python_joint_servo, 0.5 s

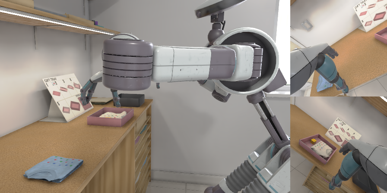R joints 10 57 48 130 70 -81 8, 519 -525 212, 14 2 -99, 98 10 15, 119, tips 21 -14 152, 30 130 153, 5 130 155. L joints 121 51 -86 133 54 -87 82, 630 100 212, 6 0 -100, -100 2 -6, 119, tips 22 14 152, 30 -130 154, 6 -130 155. Torso joints 392. Base. Camera 281 1144 428, 15 -97 -17, -99 -15 0
right.servo_j([0.168, 0.991, 0.837, 2.261, 1.229, -1.417, 0.145])
right.gripper.move(0.119)
right.move_thumb(0.021, -0.014, 0.152)
right.move_index(0.030, 0.130, 0.153)
right.move_middle(0.005, 0.130, 0.155)
left.servo_j([2.116, 0.883, -1.498, 2.329, 0.934, -1.514, 1.425])
left.gripper.move(0.119)
left.move_thumb(0.022, 0.014, 0.152)
left.move_index(0.030, -0.130, 0.154)
left.move_middle(0.006, -0.130, 0.155)
torso.move(0.392)
base.move(0.000, 0.000, 0.000)

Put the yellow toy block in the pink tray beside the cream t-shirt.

right.servo_j([0.167, 0.991, 0.834, 2.260, 1.227, -1.417, 0.144])
right.move_index(0.030, 0.130, 0.154)
right.move_middle(0.005, 0.131, 0.155)
left.servo_j([2.111, 1.050, -1.488, 2.375, 0.942, -1.448, 1.335])
left.move_middle(0.006, -0.129, 0.155)
